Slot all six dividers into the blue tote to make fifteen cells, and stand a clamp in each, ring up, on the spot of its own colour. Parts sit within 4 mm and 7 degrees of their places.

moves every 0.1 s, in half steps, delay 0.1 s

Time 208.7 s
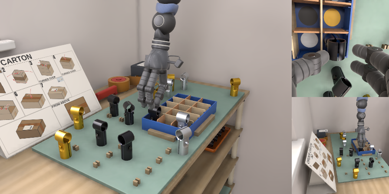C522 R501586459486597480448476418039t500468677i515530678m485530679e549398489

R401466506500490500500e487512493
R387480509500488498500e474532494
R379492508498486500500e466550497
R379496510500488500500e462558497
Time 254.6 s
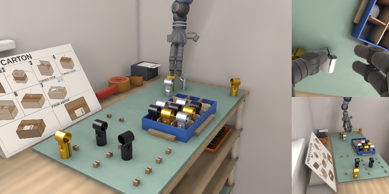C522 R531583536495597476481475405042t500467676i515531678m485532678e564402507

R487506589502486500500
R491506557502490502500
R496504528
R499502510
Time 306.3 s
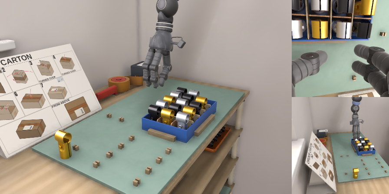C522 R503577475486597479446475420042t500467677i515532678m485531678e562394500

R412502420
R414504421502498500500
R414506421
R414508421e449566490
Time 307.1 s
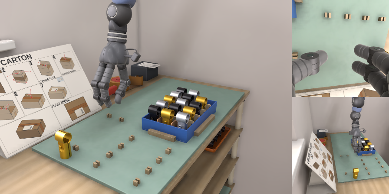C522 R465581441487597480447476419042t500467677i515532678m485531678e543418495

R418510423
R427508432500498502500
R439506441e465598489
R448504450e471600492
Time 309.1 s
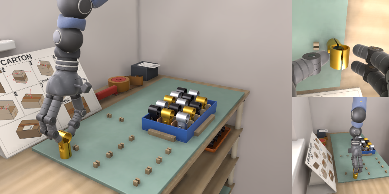C522 R438594416487597480447476418033t500472676i515527678m485528678e528453487

R504496502t500498500i500499500m500496500
Rt500501500i500499500m500499500
Rt500508498i500496499m500497499
Rt500514496i500491497m500494498
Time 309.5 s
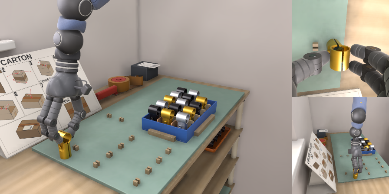C522 R438595416487597479448476418031t500472677i515526678m485525678e528453487

Rt500515495i500489496m500491497
hold
R506480502i500489497m500490497e502508504
R506462502e510516519
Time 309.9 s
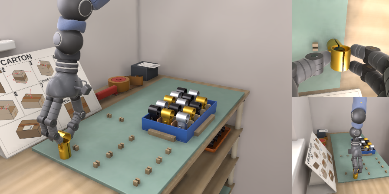C522 R438595416487597480448476418028t500475676i515525678m485525678e529454488

R506450502e512516521
R510454505
R512464505
R514476505
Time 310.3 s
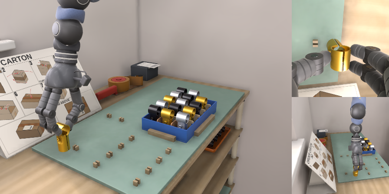C522 R438587416487597479447475419028t500475676i515525678m485525678e532460494

R514478505e502488502
R515476509e502470500
R515474509e502464500
R515474509e500468496
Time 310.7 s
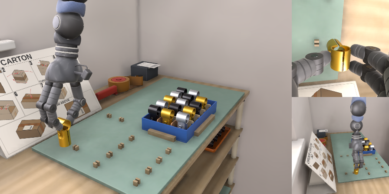C522 R439584417487597479447476419028t500475676i515525678m485525678e533455494

R513470507
R513478507
R510476505
R523474510e506460499
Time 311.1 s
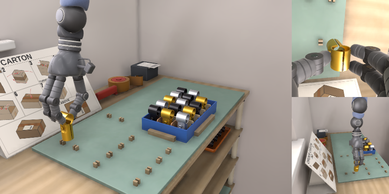C522 R441579418487597480447476419028t500475676i515525678m485525678e534446494

R542468522e516428501
R557460533e526416506
R577466544e535416513
R594478556e545414518
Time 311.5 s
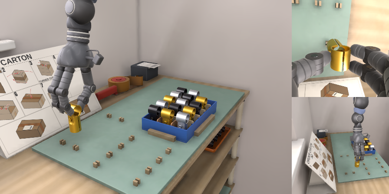C522 R450574423487597480447476419028t500475676i515525678m485525678e540427495

R605486563
R609490565
R609490565
R609490565
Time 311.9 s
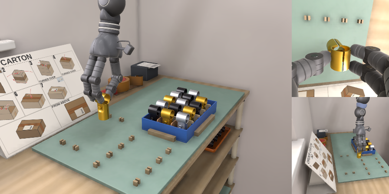C522 R471571436486597480447475419028t500475676i515525678m485525678e552409500

R609488565
R609488563500502498500e549444510
R609488563e548448508
R607490563e547454510
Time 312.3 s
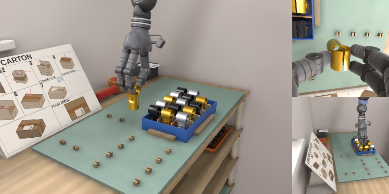C522 R494570450486597480446475419028t500475676i515525678m485525678e564395502

R607490565e549460510
R609490565e549462510
R609490565e549464510
R609490565
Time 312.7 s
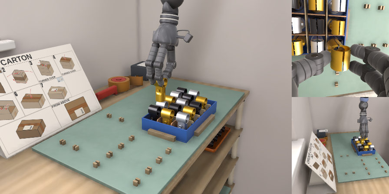C522 R516569463486597480446475419028t500475676i515525678m485525678e576385504

R607490563
R607488563
R607494561e528474496
R605504559e516484495
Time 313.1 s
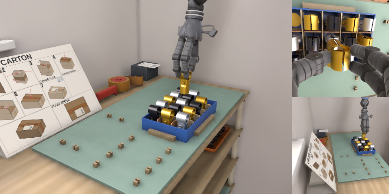C522 R538567477486597479447475419028t500475676i515525678m485525678e586378505

R588520551502502498500e505508510
R567538540e494534526
R542546526e478546526
R523546514
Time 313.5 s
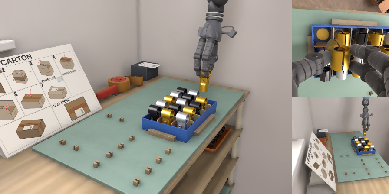C522 R555573487486597480446476420028t500475676i515525678m485525678e587382509

R508532503
R504516496
R502502496
hold
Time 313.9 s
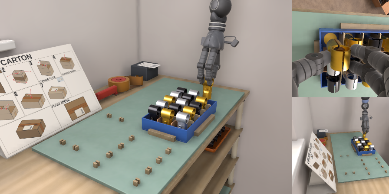C522 R557579488487597480446476420028t500475676i515525678m485525678e584386511

hold
hold
R500518500
R500538500498500502500
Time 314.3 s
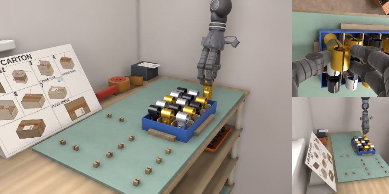C522 R557580488487597480446476420028t500475676i515525678m485525678e583388511

R500552500
R500552502
R502542498
R502528498
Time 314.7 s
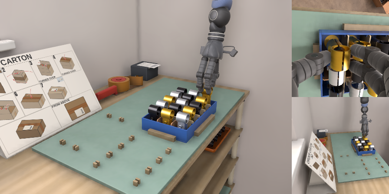C522 R556591488486597479446475420028t500475676i515525678m485525678e577398515

R502514496
R502506498t500510497i500492498m500493498
Rt500503499i500497499m500498499
R502500500t500499500i500501500m500501500
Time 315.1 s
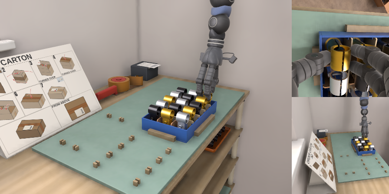C522 R557594488486597479446475420028t500474676i515525678m485525678e576401516

R502498500t500498500i500502500m500502500
Rt500498500i500502500m500502500
hold
hold
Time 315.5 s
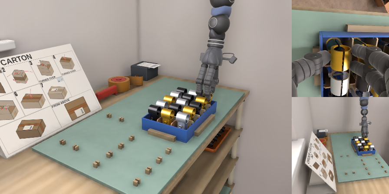C522 R557594488486597479446475420033t500472676i515527678m485528678e576401516

hold
R502472498
R502444498t500496500i500504500m500504500
R502416498504500498500t500487500i500513500m500513500
R502400496508500495500m500512500
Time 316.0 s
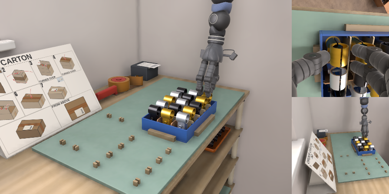C522 R557587489486597480446475420038t500469676i515529678m485530678e581391512

R500394496515500489500
R498400496519500486500
R496424496521500486500
R496450496519500486500t500499500
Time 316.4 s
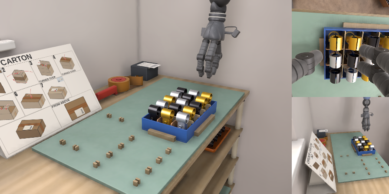C522 R557566488493599491444489418059t500459676i515540678m485540678e585371497

R498476496513500489500
R498490500506500495500
R502496500502500498500
hold
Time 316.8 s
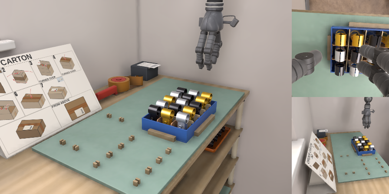C522 R556562488500600500444499417060t500458676i515540678m485540678e582368491

hold
hold
hold
hold
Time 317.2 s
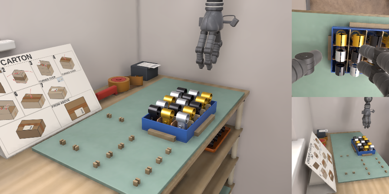C522 R557562488500600500444500417060t500458676i515540678m485540678e582368491

hold
hold
hold
hold
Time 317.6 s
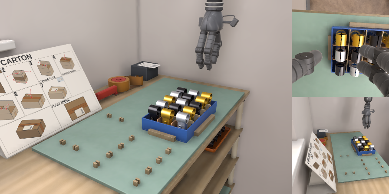C522 R556562488500600500444500417060t500458676i515540678m485540678e582368491

hold
hold
hold
hold
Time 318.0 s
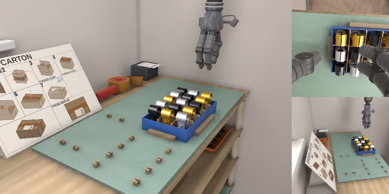C522 R557562488500600500444500417060t500458676i515540678m485540678e582368491

done
